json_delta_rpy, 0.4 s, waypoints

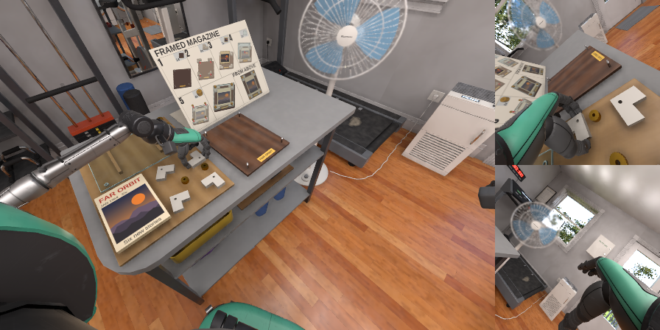R 524 -323 1002, 66 -14 -74, 75 -3 67, 96, tips 15 -12 123, 21 106 124, 4 106 125, -13 107 122, -28 104 102. L 487 346 824, 1 0 -100, -90 44 -1, 49, tips 15 -13 125, 24 -77 126, 6 -77 126, -10 -40 66, -21 -40 60. Base. Head 19 42. Camera 131 28 1295, 61 25 -75, 33 -94 -4

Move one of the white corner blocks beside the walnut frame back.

{"right": {"position": {"x": -0.1, "y": 0.0, "z": 0.1}, "thumb": {"thumb_x": -0.1, "thumb_y": 0.1, "thumb_z": 0.0}, "index": {"index_x": 0.0, "index_y": -0.1, "index_z": 0.0}, "middle": {"middle_x": 0.0, "middle_y": -0.1, "middle_z": 0.0}, "ring": {"ring_x": 0.0, "ring_y": -0.1, "ring_z": 0.0}, "little": {"little_x": 0.0, "little_y": -0.1, "little_z": 0.1}}, "left": {"position": {"x": 0.5, "y": -0.9, "z": 10.2}, "rotation": {"roll": 0.0, "pitch": -0.1, "yaw": 0.0}, "grip": 0.33, "thumb": {"thumb_x": 1.1, "thumb_y": -23.9, "thumb_z": -4.5}, "index": {"index_x": -0.9, "index_y": 10.5, "index_z": -2.3}, "middle": {"middle_x": 0.1, "middle_y": 9.4, "middle_z": -3.0}, "ring": {"ring_x": 0.0, "ring_y": 0.0, "ring_z": -4.8}, "little": {"little_x": 0.9, "little_y": 0.0, "little_z": -3.6}}, "base": {"forward": 0.2, "left": -0.1, "turn_left": 0.0}, "head": {"pan": 0.0, "tilt": -0.1}}
